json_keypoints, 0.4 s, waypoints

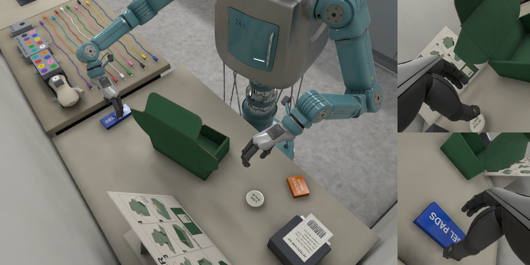R 565 -327 859, 20 -3 -98, 14 99 0, 78, tips 15 1 124, 21 93 126, 4 93 125. L 457 252 941, 29 -12 -95, -89 35 -31, 48, tips 15 -15 124, 21 -79 125, 4 -78 125. Base. Camera 864 461 1700, -40 -43 -81, -65 75 -8
{"right": {"points": [540.2, -323.4, 976.4, 558.0, -375.4, 859.1, 571.7, -278.9, 858.9], "thumb": [14.9, 0.5, 124.5], "index": [21.3, 93.1, 125.6], "middle": [4.3, 93.0, 125.4]}, "left": {"points": [422.5, 265.6, 1055.0, 426.5, 263.6, 930.3, 487.0, 239.9, 951.3], "thumb": [15.3, -15.1, 124.1], "index": [21.2, -78.6, 125.4], "middle": [4.5, -78.1, 125.1]}, "base": [0.0, 0.0, 0.000]}

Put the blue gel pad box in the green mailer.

{"right": {"points": [538.6, -323.5, 931.8, 556.6, -375.6, 814.6, 570.2, -279.3, 814.3], "thumb": [14.9, 1.4, 124.5], "index": [21.3, 93.3, 125.6], "middle": [4.4, 92.5, 125.3]}, "left": {"points": [422.7, 265.8, 1055.0, 426.3, 264.4, 930.2, 487.0, 239.4, 951.3], "thumb": [15.0, -14.9, 124.0], "index": [21.2, -78.6, 125.3], "middle": [4.5, -78.2, 125.1]}, "base": [-0.3, 0.2, 0.000]}
